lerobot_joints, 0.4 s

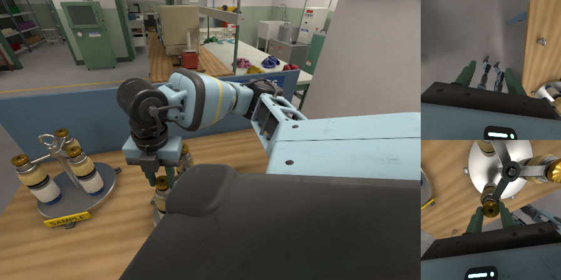R joints 91 69 -59 133 -86 104 132, 350 -302 223, 0 0 -100, -93 -36 0, 34. L joints 125 56 -81 120 -73 104 -96, 397 253 317, 0 1 -100, 31 -95 -1, 64. Torso joints 451. Base. Head -66 38. Camera 121 -79 579, 32 -72 -61, -91 -41 0
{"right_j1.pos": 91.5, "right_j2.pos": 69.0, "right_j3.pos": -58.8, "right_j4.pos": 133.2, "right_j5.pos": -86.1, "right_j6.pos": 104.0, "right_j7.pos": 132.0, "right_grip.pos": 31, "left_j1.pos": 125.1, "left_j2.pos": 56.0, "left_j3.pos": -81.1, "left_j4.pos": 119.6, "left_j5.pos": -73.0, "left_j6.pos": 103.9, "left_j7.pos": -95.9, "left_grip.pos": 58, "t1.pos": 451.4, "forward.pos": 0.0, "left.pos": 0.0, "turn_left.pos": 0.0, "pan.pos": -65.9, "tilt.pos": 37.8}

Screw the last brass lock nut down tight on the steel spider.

{"right_j1.pos": 92.9, "right_j2.pos": 69.3, "right_j3.pos": -60.1, "right_j4.pos": 133.1, "right_j5.pos": -86.2, "right_j6.pos": 103.0, "right_j7.pos": 154.2, "right_grip.pos": 42, "left_j1.pos": 125.2, "left_j2.pos": 56.0, "left_j3.pos": -81.1, "left_j4.pos": 119.6, "left_j5.pos": -72.9, "left_j6.pos": 104.0, "left_j7.pos": -95.8, "left_grip.pos": 58, "t1.pos": 450.8, "forward.pos": 0.0, "left.pos": 0.0, "turn_left.pos": 0.0, "pan.pos": -65.8, "tilt.pos": 37.8}
